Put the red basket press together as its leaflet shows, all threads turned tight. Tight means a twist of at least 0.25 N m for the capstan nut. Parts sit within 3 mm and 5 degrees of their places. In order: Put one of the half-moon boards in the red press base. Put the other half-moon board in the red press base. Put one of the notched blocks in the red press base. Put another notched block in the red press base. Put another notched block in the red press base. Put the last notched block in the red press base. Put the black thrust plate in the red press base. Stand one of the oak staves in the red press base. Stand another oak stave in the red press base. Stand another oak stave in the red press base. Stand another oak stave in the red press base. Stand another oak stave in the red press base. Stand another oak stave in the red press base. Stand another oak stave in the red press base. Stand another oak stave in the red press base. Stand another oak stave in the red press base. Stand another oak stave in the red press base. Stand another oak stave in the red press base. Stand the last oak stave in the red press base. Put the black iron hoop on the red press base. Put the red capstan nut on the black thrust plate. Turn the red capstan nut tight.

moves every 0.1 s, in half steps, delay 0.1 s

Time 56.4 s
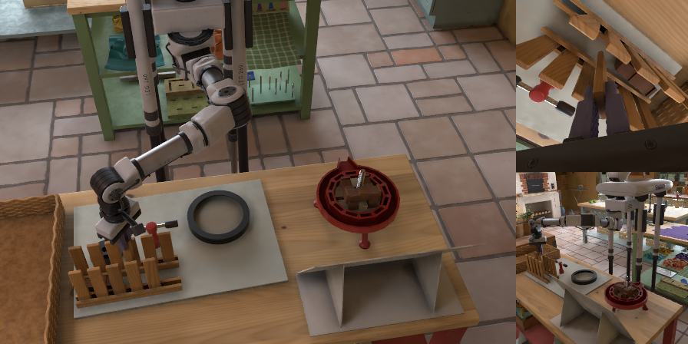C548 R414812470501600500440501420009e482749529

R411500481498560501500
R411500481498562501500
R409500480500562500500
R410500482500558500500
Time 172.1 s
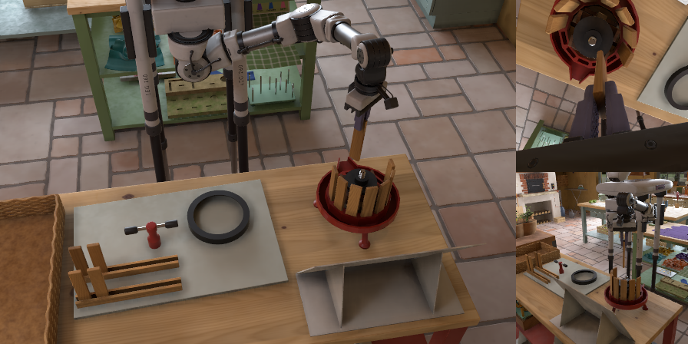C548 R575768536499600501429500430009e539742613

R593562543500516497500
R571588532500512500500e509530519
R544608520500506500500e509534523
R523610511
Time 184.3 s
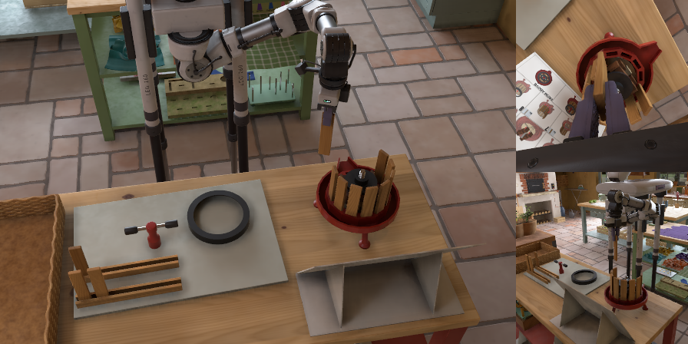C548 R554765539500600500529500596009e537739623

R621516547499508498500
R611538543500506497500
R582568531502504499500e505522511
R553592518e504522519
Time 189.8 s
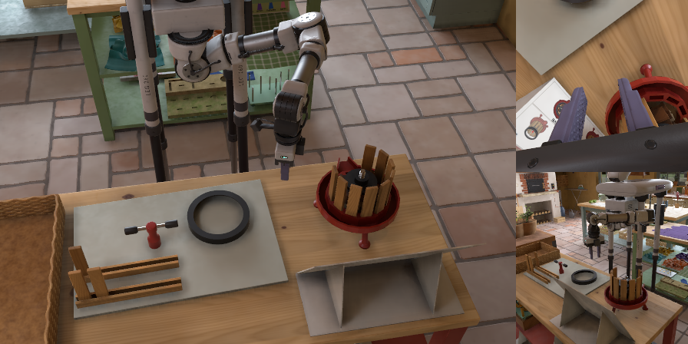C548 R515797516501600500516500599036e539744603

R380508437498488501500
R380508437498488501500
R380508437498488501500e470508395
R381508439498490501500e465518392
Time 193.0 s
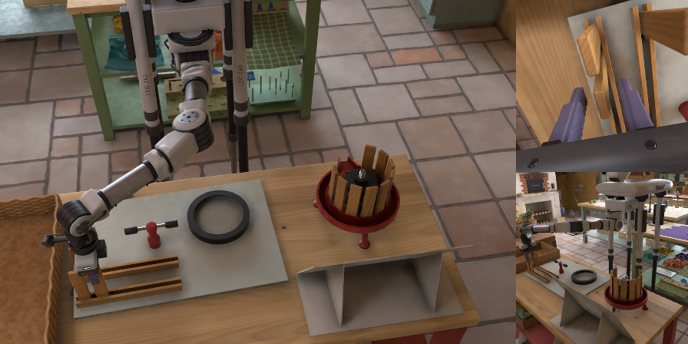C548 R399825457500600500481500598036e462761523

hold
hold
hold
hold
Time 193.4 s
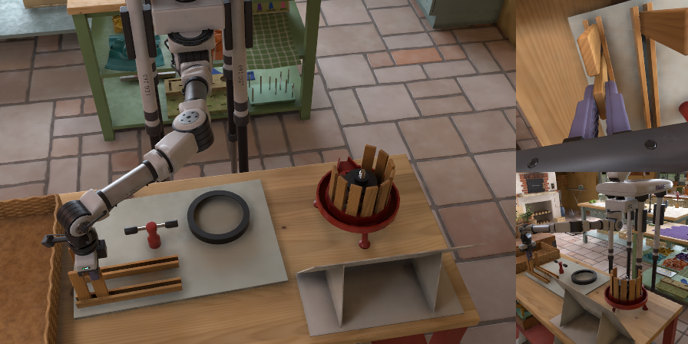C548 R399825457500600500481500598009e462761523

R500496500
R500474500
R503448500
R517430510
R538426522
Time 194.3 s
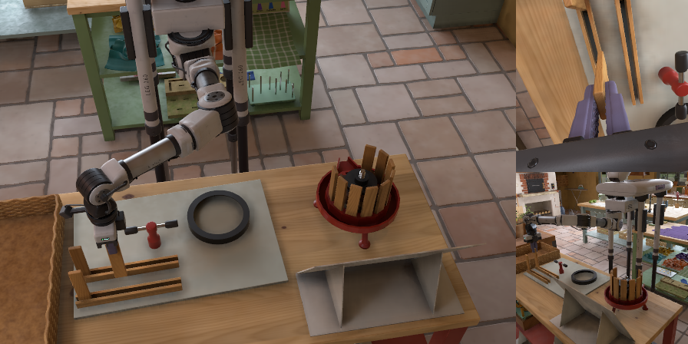C548 R418804467499600499481501598009e484748531

R616478567
R617480565503502500500
R616482564
R616482564
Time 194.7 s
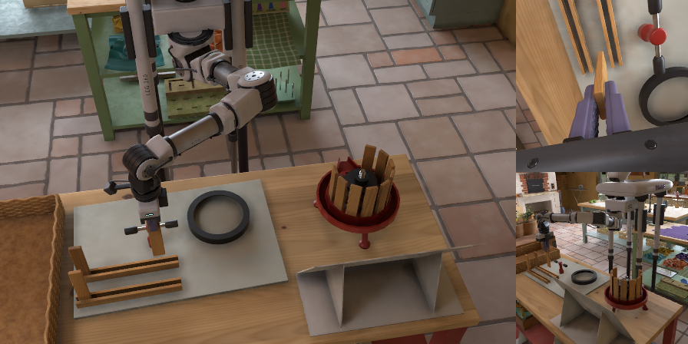C548 R443800480499600499482501598009e507743545

R614480565
R616480564
R617482565
R617482565
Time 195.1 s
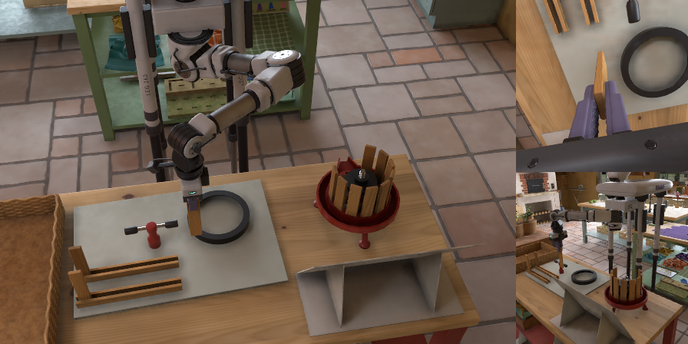C548 R467795494499600499482500598009e524741565

R614480565
R616480564
R616482564502502499500e538500603
R616482564
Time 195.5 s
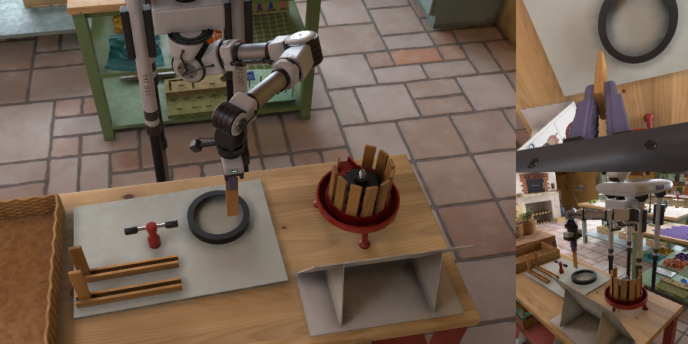C548 R491791507499600500483500598009e535742587

R615480562
R615480562
R616480564
R614480565
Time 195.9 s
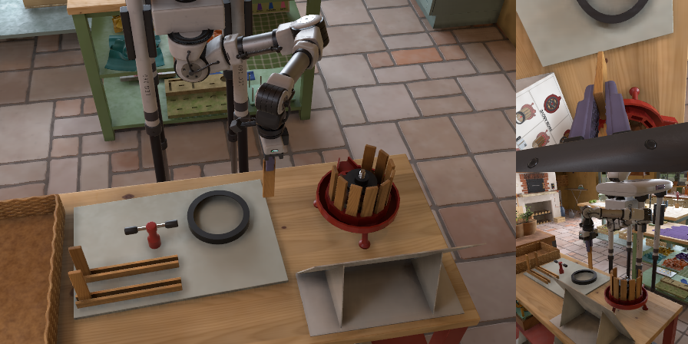C548 R516787520499600500483500599009e539744607

R613480563
R615480562
R615480562
R615482562
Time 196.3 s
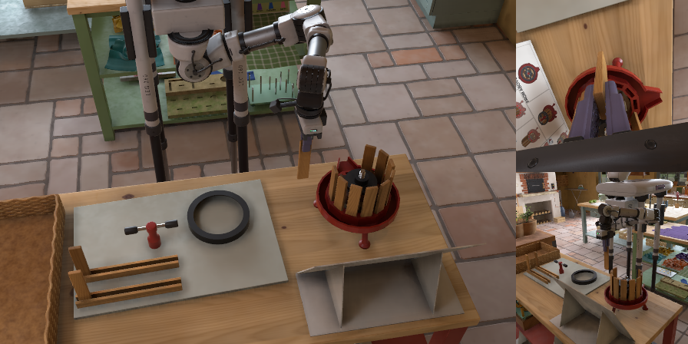C548 R540783533499600500483500599009e540746622

R615486562502502499500e493500545
R615494562e486480542
R607510558e487482537
R592528552
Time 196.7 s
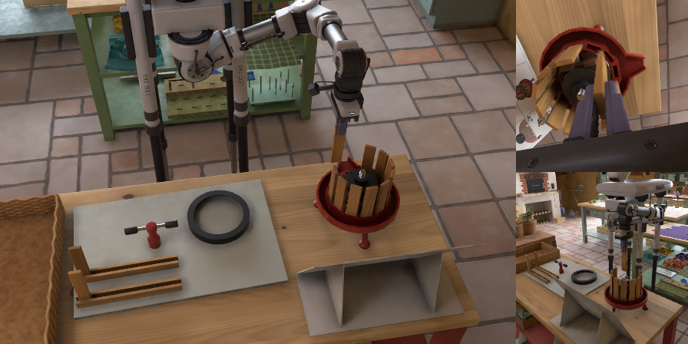C548 R564782546499600500484499599009e538745631

R562556534
R533576518
R511576505
R501560502
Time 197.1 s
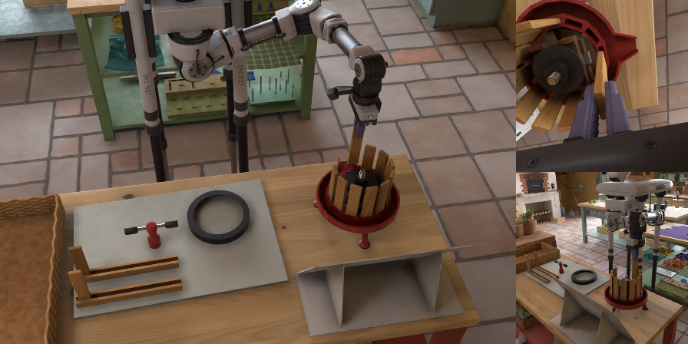C548 R573796551499600501484499599009e539752634

R499534498
hold
hold
hold
hold
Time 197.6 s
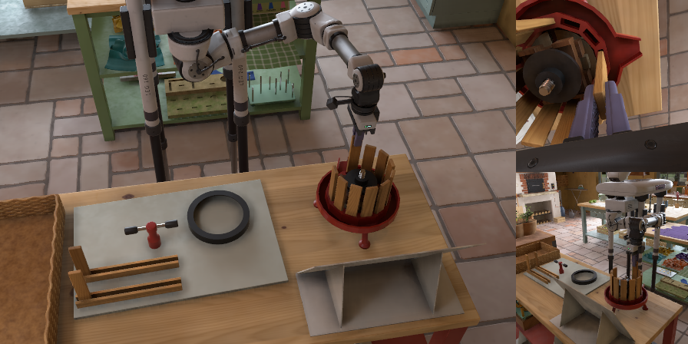C548 R573800551500600501484499599009e539754635

R500500500
R501504502
R501510502497500500500
R500512500
R498512501
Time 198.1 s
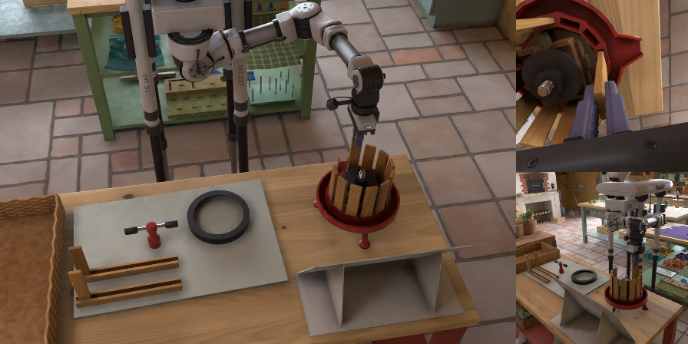C548 R573802551500600499484501599009e539755636

R498512501
R500512500
R500512500
R500512500
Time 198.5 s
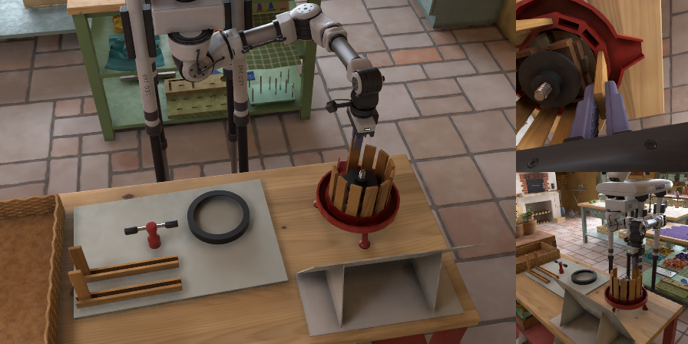C548 R573804552500600500484500599009e540756636

R500512500
R500512500
R500512500
R500510500
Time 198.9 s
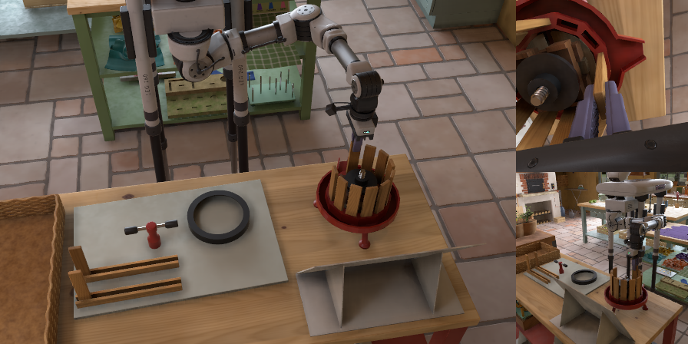C548 R573807552500600500484500599009e540757636

R500510500
R500512500
R502512499
R502512499
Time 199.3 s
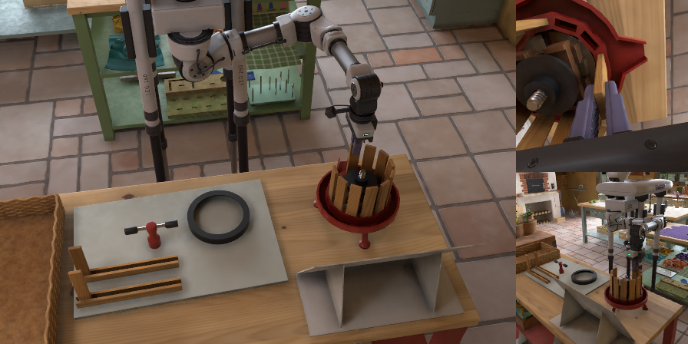C548 R573809552500600500484500599009e540759636

R500508500
R500504500
hold
hold
R500502500500500500517
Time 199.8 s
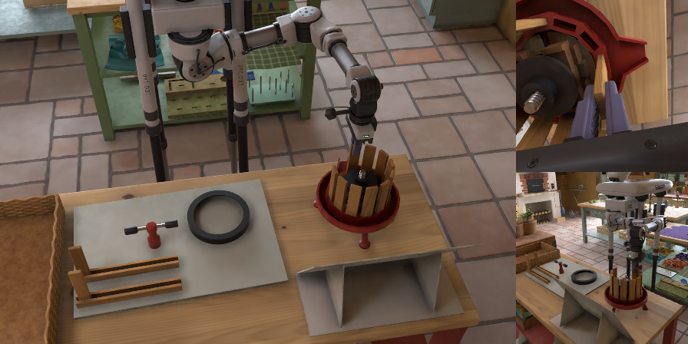C548 R573810552500600500484500599009e540759636

hold
hold
hold
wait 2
R500494500
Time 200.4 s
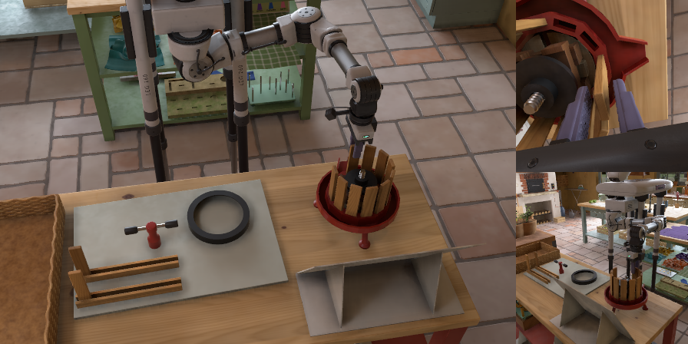C548 R573810552500600500484500599026e540759637

R500472500
R496446498
R482432493
R461436484
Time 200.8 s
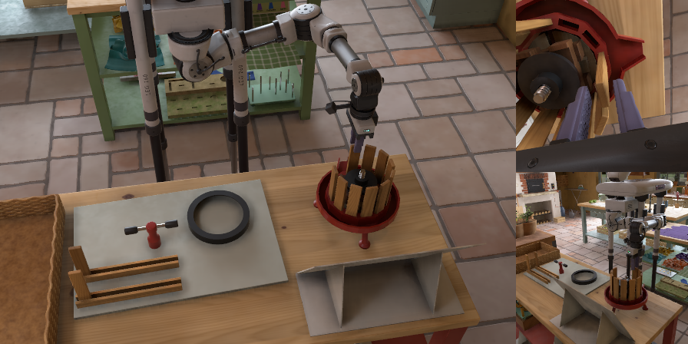C548 R571801551500600499484501599026e539754636

R428452469
R398470456500500500510
R382488450
R376500449
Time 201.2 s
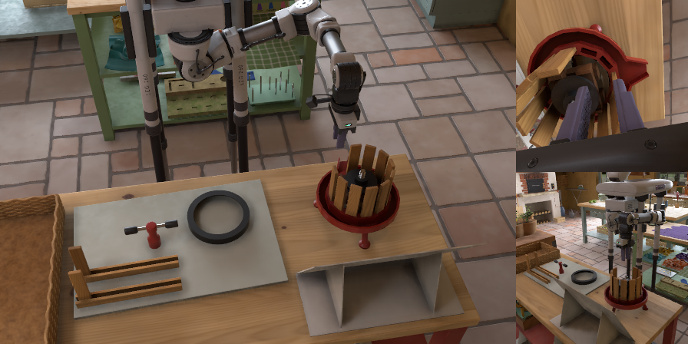C548 R552794543500600499484501599026e539749632

R375508448
R377510446501498502500
R377508446
R375508448
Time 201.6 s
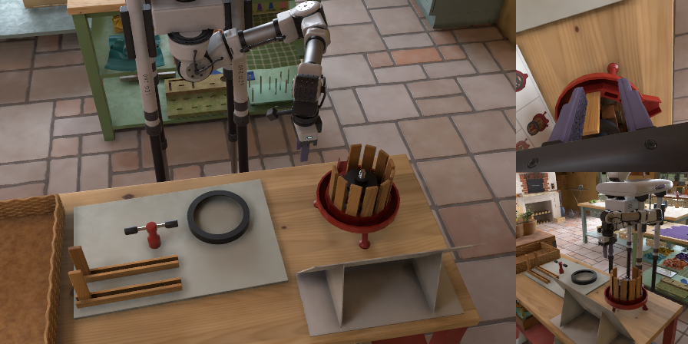C548 R526795532500600500483500599036e540746622

R375510448
R377510446
R377508446500498500500
R378508448e486496396
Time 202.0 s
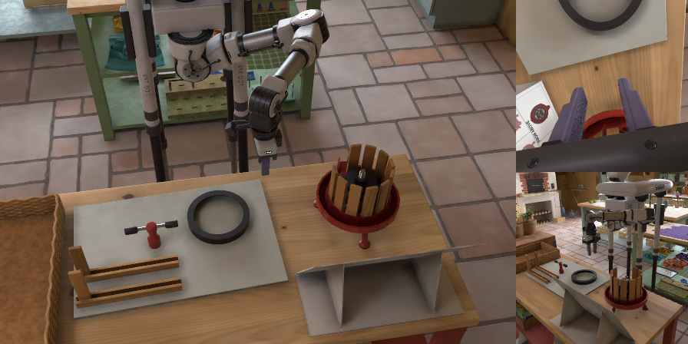C548 R500797521501600500482500598036e538742603

R377508446e483512389
R377508446e475508387
R377508446
R377508446498498501500
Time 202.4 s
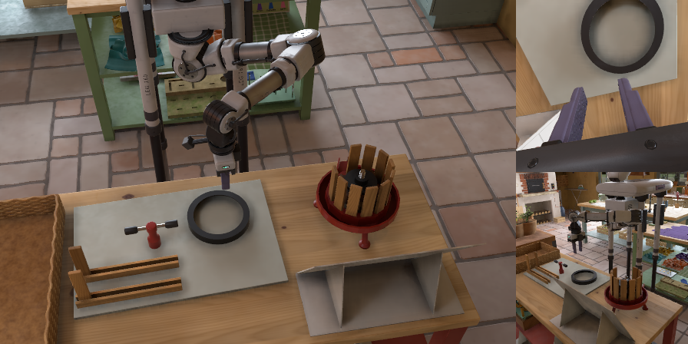C548 R473799510501600500482500598036e532742579

R378508448e444508390
R377508446e436526386
R377508446e428524392
R377508446
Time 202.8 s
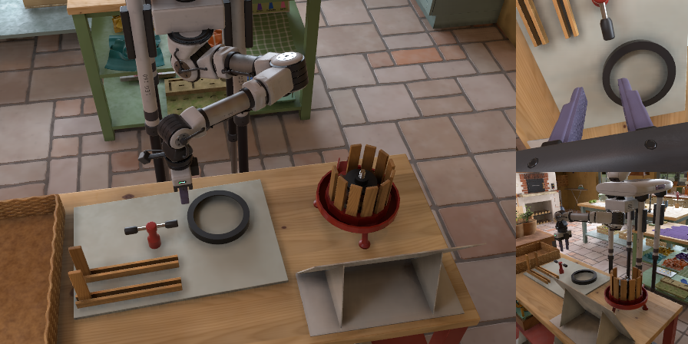C548 R447800499500600500481500598036e518745555

R377508446
R377508446
R377508446498498501500
R377508446
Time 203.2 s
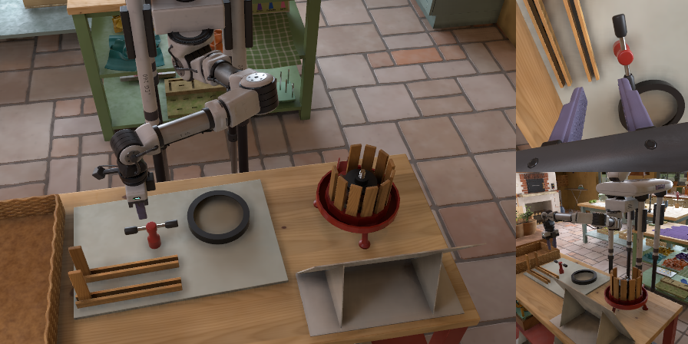C548 R421802488500600500480500598036e497746537

R378510445
R378512445
R382520447
R396528452498500501500
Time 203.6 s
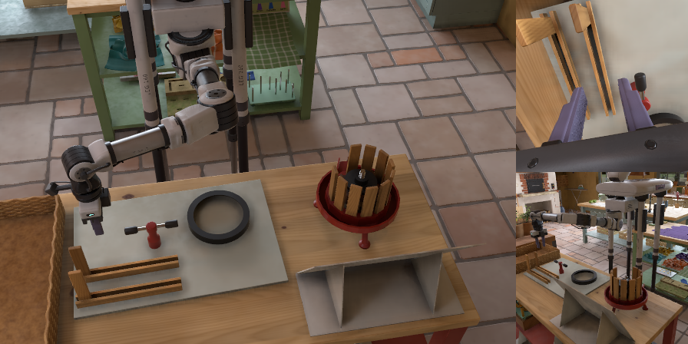C548 R395805477500600501480499598036e471749526

R427538464
R457538479
R485524489
hold
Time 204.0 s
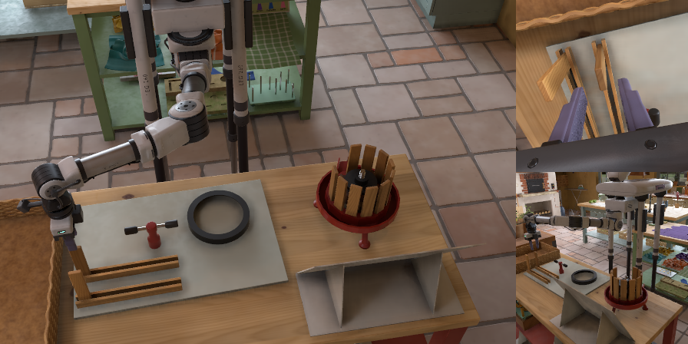C548 R384812473500600500480500598036e459754524

R502500499
hold
R500504500
R500516500
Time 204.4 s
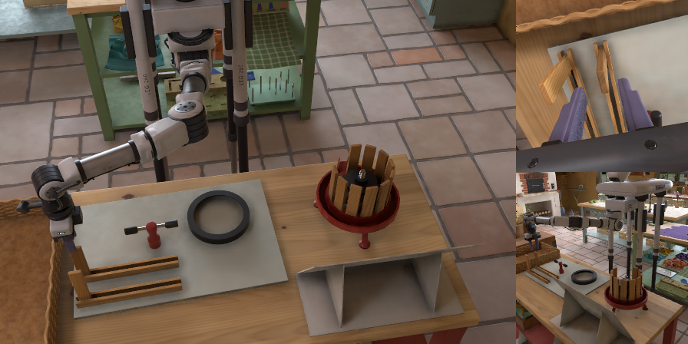C548 R384812473500600500480500598036e459754524

R500532500
R502542499
R502544499
R502542499
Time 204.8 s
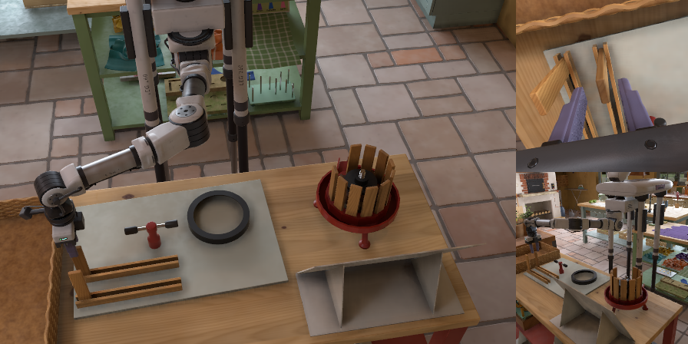C548 R384820473500600500480500598036e460758523

R500534500498500501464
R500518500
hold
hold
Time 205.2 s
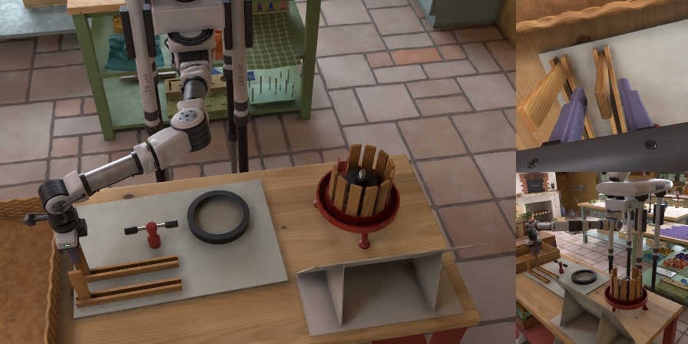C548 R384825472500600499480501598036e460760523

hold
hold
hold
R500500500
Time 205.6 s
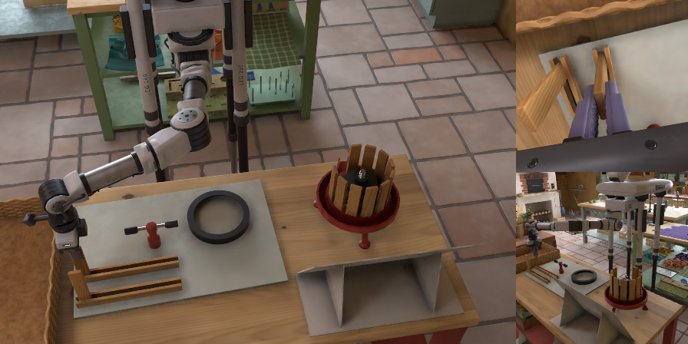C548 R384825473500600499480500598009e460760523

R500494500
R500474500
R503446500
R511414505500498500500
R525394511
